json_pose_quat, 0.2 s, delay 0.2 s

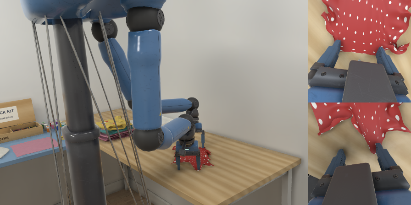R 331 -15 815, 13 17 -98, 82 -57 1, 77. L 491 186 816, -12 -17 -98, -81 58 0, 90. Base. Camera -304 -1041 1368, 42 88 -20, 89 -44 -7
{"right": {"position": [0.331, -0.015, 0.815], "rotation": [0.045, -0.881, -0.460, -0.098], "gripper": 0.077}, "left": {"position": [0.491, 0.186, 0.816], "rotation": [0.092, 0.456, -0.884, 0.047], "gripper": 0.090}, "base": [0.000, 0.000, 0.000]}

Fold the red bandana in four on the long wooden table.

{"right": {"position": [0.334, -0.017, 0.833], "rotation": [0.051, -0.872, -0.479, -0.088]}, "left": {"position": [0.488, 0.189, 0.834], "rotation": [0.092, 0.478, -0.872, 0.053], "gripper": 0.091}}
